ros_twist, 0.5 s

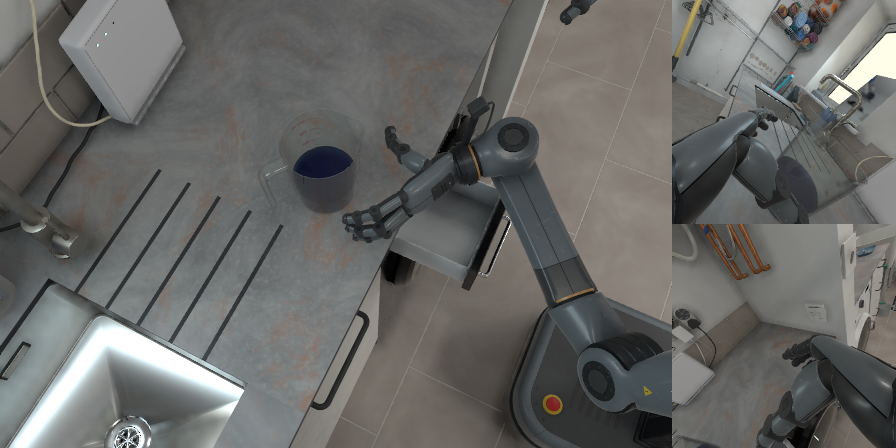R 502 -194 1163, 69 49 -54, 44 -87 -23, 96, tips 17 -13 122, 29 106 124, 6 107 125, -18 107 121. L 659 99 998, 97 8 -25, 8 -100 -1, 96, tips 17 37 106, 32 -130 106, 6 -131 108, -21 -131 104. Camera 465 481 1799, 22 -33 -92, -89 -45 -5

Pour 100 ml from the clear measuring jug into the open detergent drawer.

right_twist: {linear: {x: 0.000, y: 0.000, z: 0.000}, angular: {x: 0.00, y: 0.00, z: 0.00}}
right_gripper: {position: 0.096}
right_thumb: {thumb_x: 0.000, thumb_y: 0.000, thumb_z: 0.000}
right_index: {index_x: 0.000, index_y: 0.000, index_z: 0.000}
right_middle: {middle_x: 0.000, middle_y: 0.000, middle_z: 0.000}
right_ring: {ring_x: 0.000, ring_y: 0.000, ring_z: 0.000}
left_twist: {linear: {x: 0.103, y: 0.007, z: -0.016}, angular: {x: 0.00, y: 0.00, z: 0.01}}
left_gripper: {position: 0.096}
left_thumb: {thumb_x: 0.000, thumb_y: 0.000, thumb_z: 0.000}
left_index: {index_x: 0.000, index_y: 0.000, index_z: 0.000}
left_middle: {middle_x: 0.000, middle_y: 0.000, middle_z: 0.000}
left_ring: {ring_x: 0.000, ring_y: 0.000, ring_z: 0.000}
